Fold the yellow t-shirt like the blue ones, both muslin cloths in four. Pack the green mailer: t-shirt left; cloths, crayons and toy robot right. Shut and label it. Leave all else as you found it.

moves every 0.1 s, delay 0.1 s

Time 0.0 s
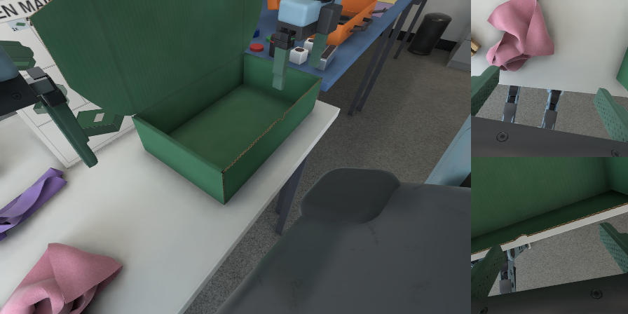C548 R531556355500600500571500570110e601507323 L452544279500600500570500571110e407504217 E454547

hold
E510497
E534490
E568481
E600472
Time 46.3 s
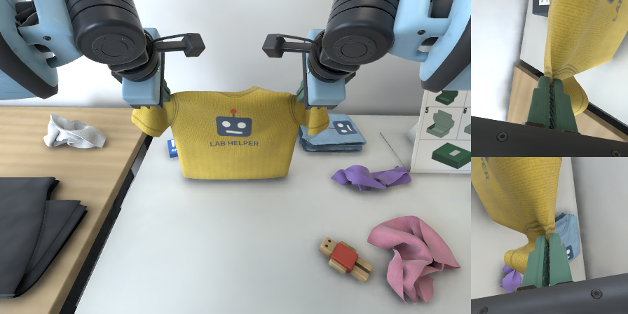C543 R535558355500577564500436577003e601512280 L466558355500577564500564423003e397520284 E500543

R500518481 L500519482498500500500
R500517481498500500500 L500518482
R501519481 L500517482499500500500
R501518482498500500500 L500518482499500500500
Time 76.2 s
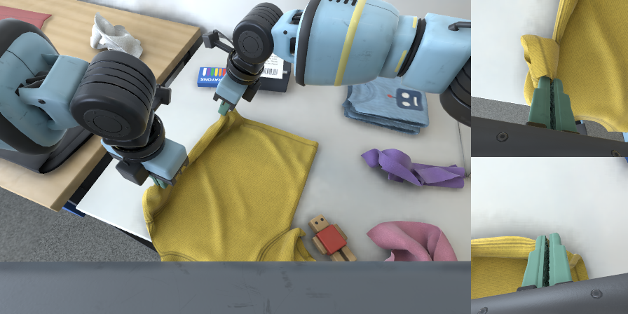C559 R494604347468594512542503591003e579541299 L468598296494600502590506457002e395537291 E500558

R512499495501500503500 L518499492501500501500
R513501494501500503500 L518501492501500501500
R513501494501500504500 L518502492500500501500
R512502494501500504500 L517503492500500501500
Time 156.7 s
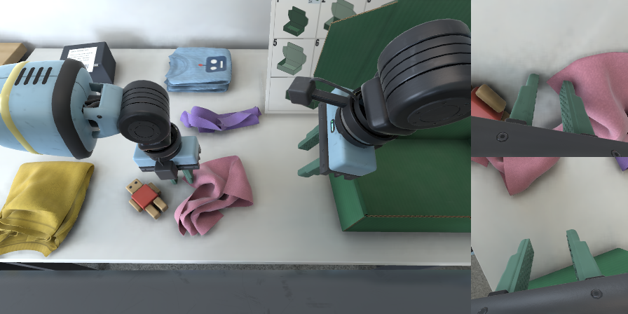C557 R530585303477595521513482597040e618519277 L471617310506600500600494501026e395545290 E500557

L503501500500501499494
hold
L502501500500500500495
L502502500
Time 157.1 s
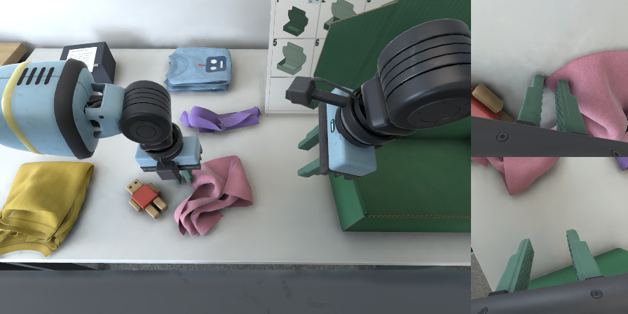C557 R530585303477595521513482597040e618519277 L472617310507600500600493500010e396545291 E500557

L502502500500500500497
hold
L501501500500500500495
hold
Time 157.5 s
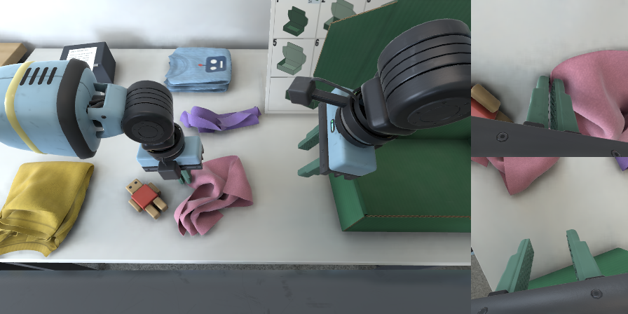C557 R530585303477595521513482597040e618519277 L473617310507600500600493501001e396545291 E500557

L501502500
hold
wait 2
L503496500499502499500
L505490500500504499500
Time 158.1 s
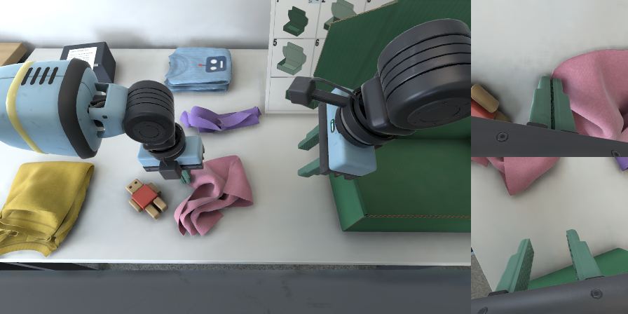C557 R530585303477595521513482597040e618519277 L473617310507600501600493501001e396545291 E500557

L507483501501506499500
L509478500500507498500
L509475501500509498500
L508474502502511497500
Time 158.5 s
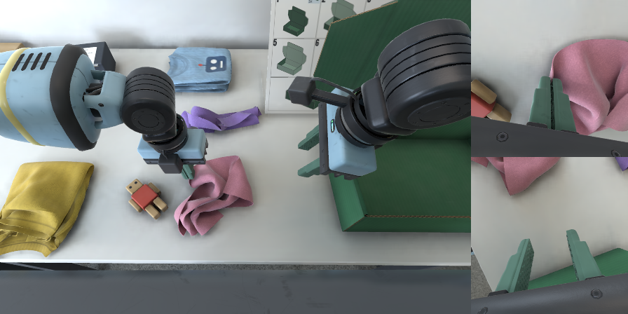C557 R530585303477595521513482597040e618519277 L477609310509600500599491491001e397541292 E500557

L509474502503512497500
L508475502504512498500e502486501
L508477502504513498500e500486500
L508478502504514497500e501490500
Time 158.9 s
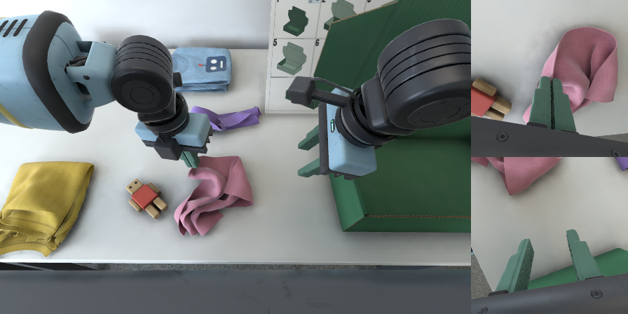C557 R530585303477595521513482597040e618519277 L480599311513599502596488475001e398537292 E500557

L508479503504514497500e501491500
L507480502504513497500
L507478503505513497500
L506480502505513497500
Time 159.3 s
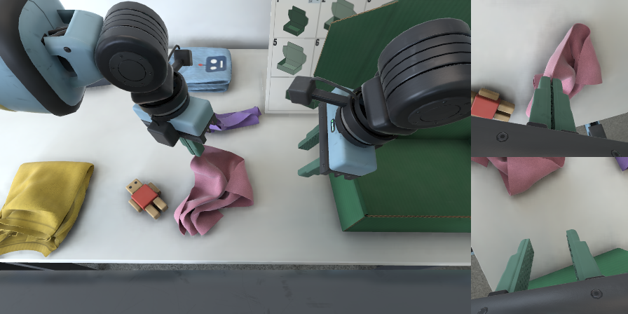C558 R530585303477595521513482597040e618519277 L483590311518598505588486455001e398533292 E500557

L505479503504513497500
L504478503504513498500
L504477504505513498500
L504476503505513498500
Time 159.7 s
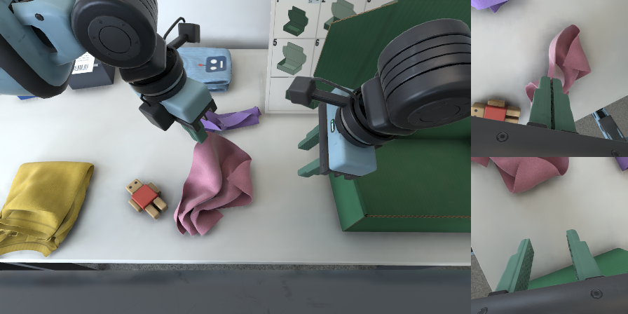C558 R530585303477595521513482597040e618519277 L486581313523597508577487437001e397530291 E500557

L504475504506513498500e498490498
L503475505507512498500e498489497
L503474506507512498500e498489497
L503473506507512498500e498490497
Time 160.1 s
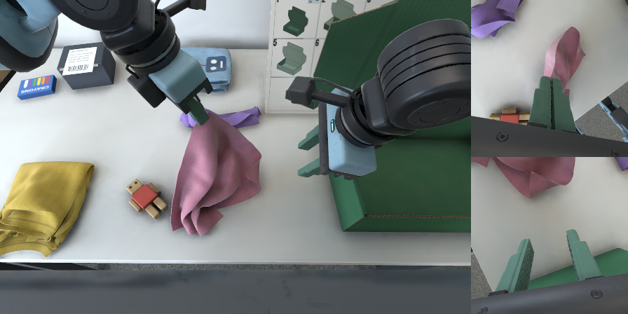C557 R530585303477595521513482597040e618519277 L487570314528595511563491423001e397526290 E500557

L503473506507512498500e498491497
L502472506507512498500
L502471507507512498500
L502471508507512499500
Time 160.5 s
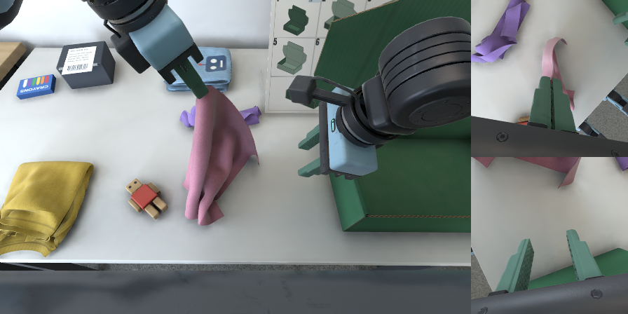C558 R530585303477595521513482597040e618519277 L488557317533593516547498412001e396521289 E500557

L503471508507513499500
L503470509508513498500
L502471509507512498500
L501471508507511498500e502489498
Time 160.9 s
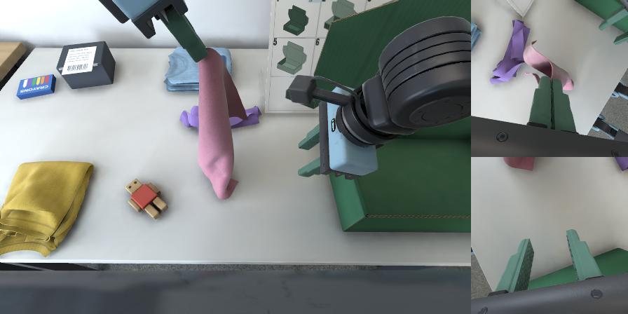C558 R530585303477595521513482597040e618519277 L489544320539590519530507405001e397518289 E500557

L501474507506510498500
L501477507505509499500
L501483506504507499500
L501486504504505499500
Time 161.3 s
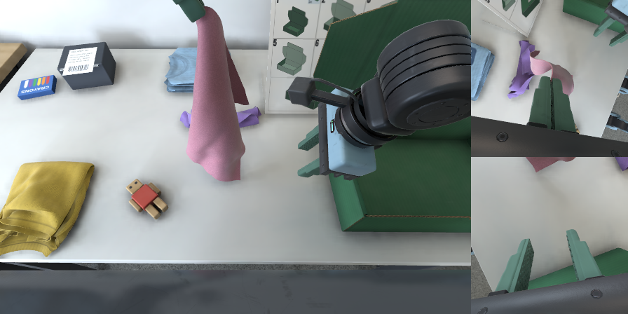C557 R530586303477595521513482597040e618519277 L490534324544587520515515402001e398515289 E500557

L500493502
hold
L500500500
hold
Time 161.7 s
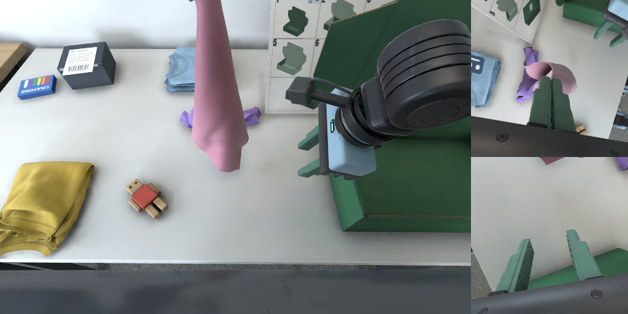C557 R530586303477595521513482597040e618519277 L490530325546586521510518402001e399515288 E500557

hold
hold
E500494
E500476
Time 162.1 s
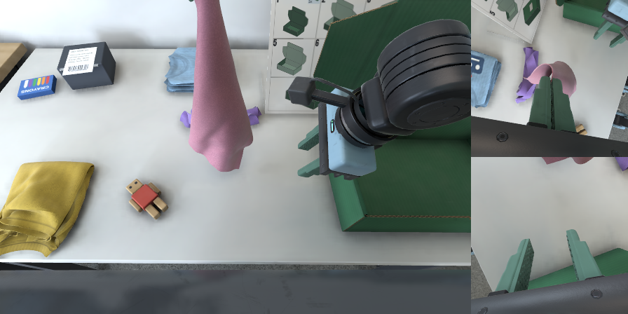C557 R530586303477595521513482597040e618519277 L490530325546586521511518402001e399515288 E500557

E500452
E500437
E500444
hold
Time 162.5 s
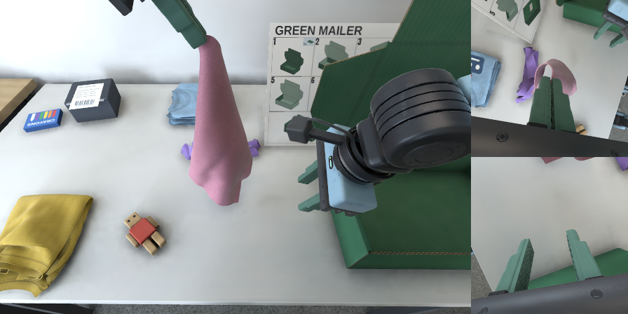C548 R530589301477595521513482597040e617522274 L490533322546586521511518402001e398518286 E500548

hold
hold
hold
hold
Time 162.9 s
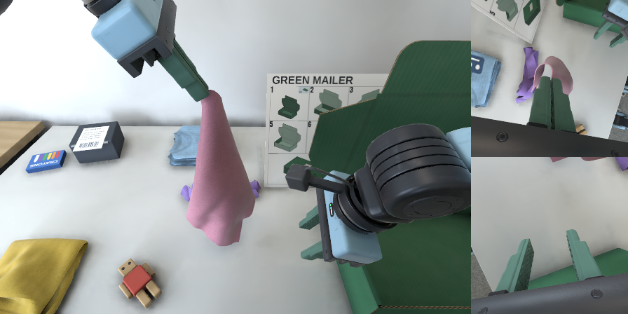C542 R530591300477595521513482597040e617525273 L490535321546586521511518402001e398520285 E500541

hold
hold
hold
hold
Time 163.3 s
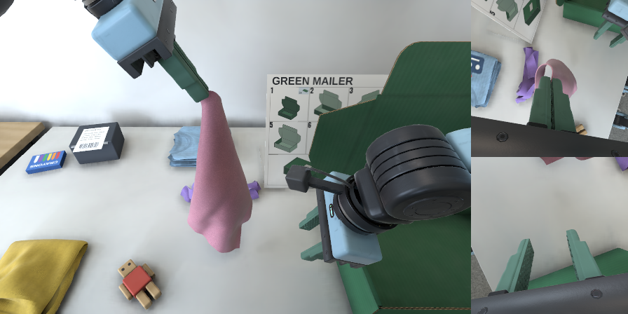C542 R530591300477595521513482597040e617525273 L490535321546586521511518402001e398520285 E500541

hold
hold
hold
hold
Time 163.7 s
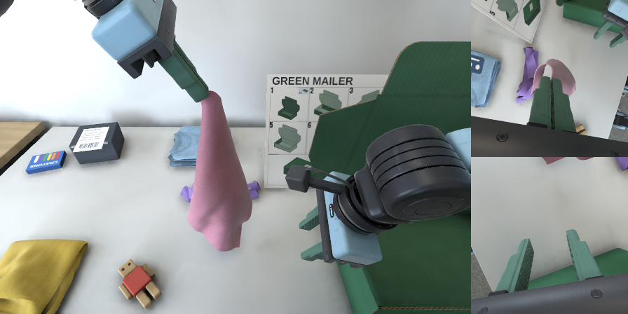C542 R530591300477595521513482597040e617525273 L490535321546586521511518402001e398520285 E500541

hold
hold
hold
hold
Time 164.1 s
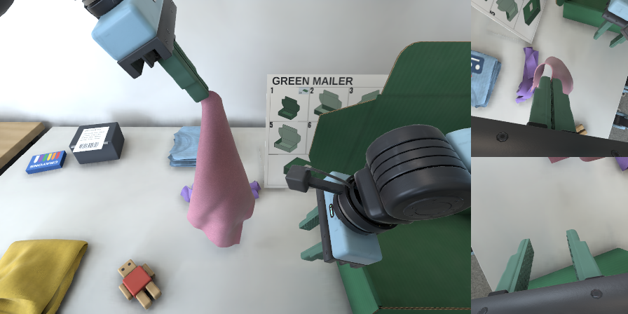C542 R530591300477595521513482597040e617525273 L490535321546586521511518402001e398520285 E500541

hold
hold
hold
hold
